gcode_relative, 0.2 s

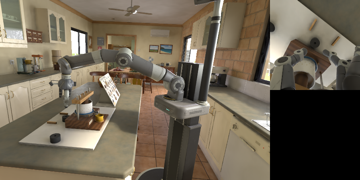R 736 -330 1050, 6 -1 -100, -1 -100 1, 52, tips 0 -39 176, 30 125 157, 0 37 178, -30 125 157. Base. Camera 793 796 1426, -46 -85 -24, -89 46 5

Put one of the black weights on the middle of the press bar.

G91 G1 X2.3 Y-0.8 Z-34.7 A0.2 B2.7 C-2.7 S67.8
M100 (thumb) 0.0 -4.6 0.0
M100 (middle) 0.0 4.5 0.0
